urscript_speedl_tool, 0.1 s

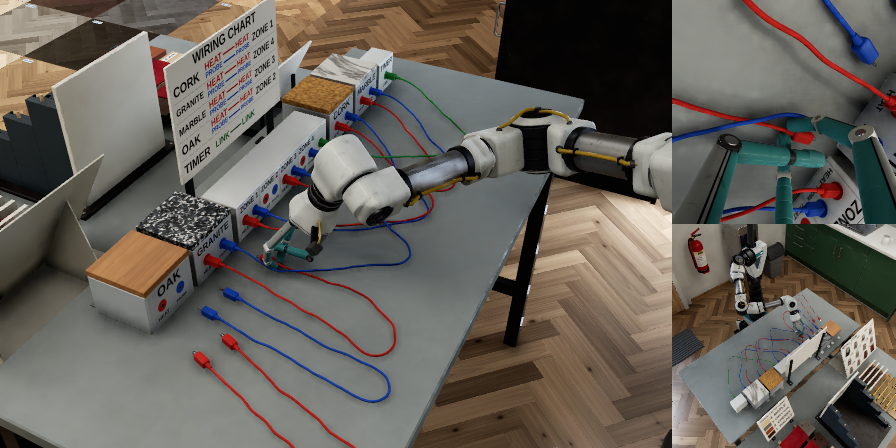R -101 926 1048, -40 89 22, -79 -46 42, 25, tips 0 37 173, 8 5 200, -9 5 200. Base. Camera 936, 0 62 78, 100 0 0

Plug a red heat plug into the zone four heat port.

speedl(in_tool([0.000, 0.000, 0.000, 0.00, 0.00, 0.00]), a=5)
rq_move(242)
set_thumb([0.000, 0.000, 0.000])
set_index([-0.028, -0.022, -0.012])
set_middle([0.031, -0.017, -0.007])
set_base([0.000, 0.000, 0.00])
